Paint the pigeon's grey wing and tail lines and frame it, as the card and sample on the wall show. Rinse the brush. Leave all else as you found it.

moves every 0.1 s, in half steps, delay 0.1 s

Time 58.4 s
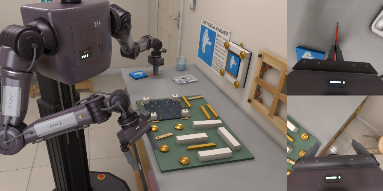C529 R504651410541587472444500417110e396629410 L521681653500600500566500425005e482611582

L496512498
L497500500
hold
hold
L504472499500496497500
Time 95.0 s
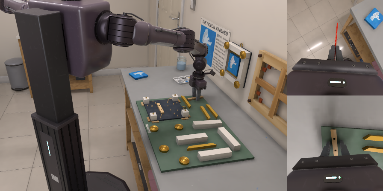C529 R577681572500600500535500406032e543579514 L408638635516591539592500462004e329553585

R499498496500500500468
hold
hold
hold
hold
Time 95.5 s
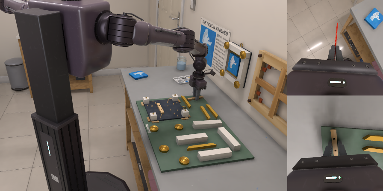C529 R577681572500600500535500406015e543579514 L408638635516591539592500462004e329553585

hold
hold
R498498497
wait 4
R496496495
hold
hold
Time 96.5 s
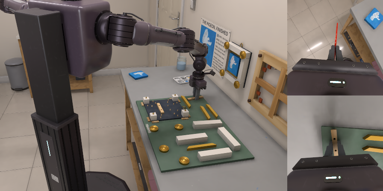C529 R577681571500600500535500406015e543578514 L408638635516591539592500462004e329553585

hold
R492472493500494500500
R481448484500484500500
R460452467500464500500
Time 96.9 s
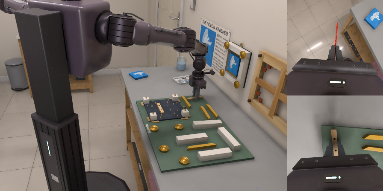C529 R576679571500600500537500407015e545577512 L408638635516591539592500462004e329553585

R438466451500442500500
R425472444500428500500
R417474440500420500500
R414482439498418501500
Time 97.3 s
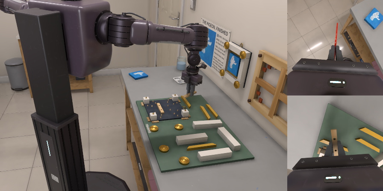C529 R562669560501600500576500435015e554569491 L408638635516591539592500462004e329553585

R414492439498418501500
R417504440498420501500
R421516442498424501500
R434526452500438503500
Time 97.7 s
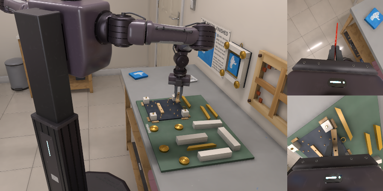C529 R546668549501600500599499484015e555567483 L408638635516591539592500462004e329552586

R454532465501456502500
R476526481500476500500
R491510494
R499500498500498500500
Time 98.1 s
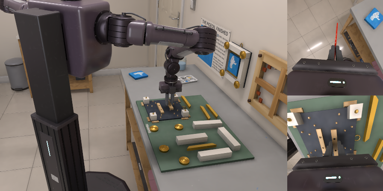C529 R535674541500600500598500520015e555569479 L408638635516591539592500462004e329552586

hold
hold
R500504497
R502510499
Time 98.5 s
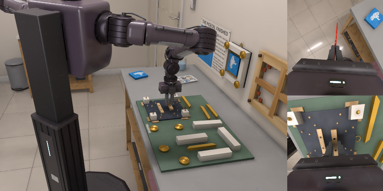C529 R535675541500600500598500521015e555569480 L408638635516591539592500462004e329552586

R501512502
R500510500
R499508498
R500508497
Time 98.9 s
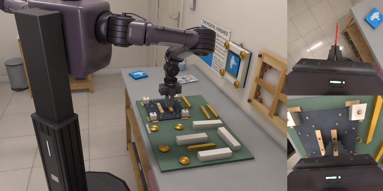C529 R535677541500600500598500521015e555570481 L408638635516591539592500462004e329552586

R500508497
R500508497
R499508496
hold
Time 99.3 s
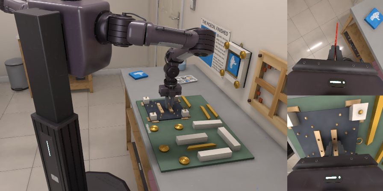C529 R536679541500600500598500521015e555571481 L408638635516591539592500462004e329552586

hold
R499500498500500500511
hold
hold
hold
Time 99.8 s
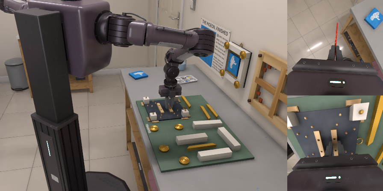C529 R536679541500600500598500520022e555571481 L408638635516591539592500462004e329552586

R499498498
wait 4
R502498499
R503498500
hold
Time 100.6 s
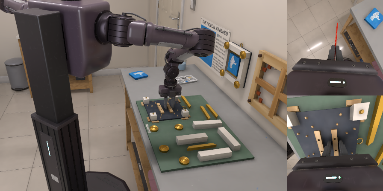C529 R536679541500600500598500521026e555571481 L408638635516591539592500462004e329552586

hold
R504474502500500500504
R513454508e503478500
R546466528e502478516
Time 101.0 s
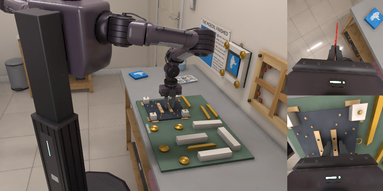C529 R536677542500600500598500521026e555570481 L408638635516591539592500462004e329552586

R577488550
R588498561
R586500561501498502500
R568502547
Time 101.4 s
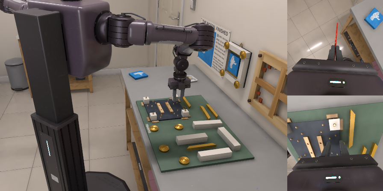C529 R551673552500600500598500521030e555568487 L408638635516591539592500462004e329552586

R546500528
R521498512
R507498502
hold
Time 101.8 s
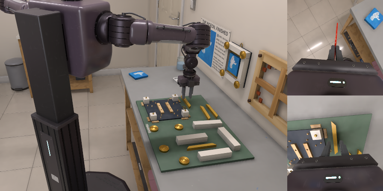C529 R562673559499600500598501521030e553569494 L408638635516591539592500462004e329553585

hold
hold
hold
R496514498
R497530500
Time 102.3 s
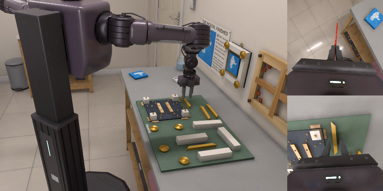C529 R562673560500600500598500521030e553569494 L408638635516591539592500462004e329553585

R499536498
R499532498
R499518498
hold
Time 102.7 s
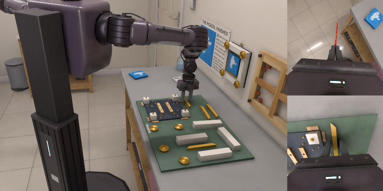C529 R561681560499600500598501521030e552573497 L408638635516591539592500462004e329553585

hold
R499498498499500498470
hold
hold
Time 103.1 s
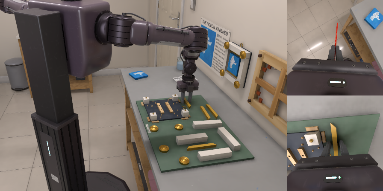C529 R561681560500600500598500521030e552573497 L408638635516591539592500462004e329553585

R500498497
hold
hold
hold
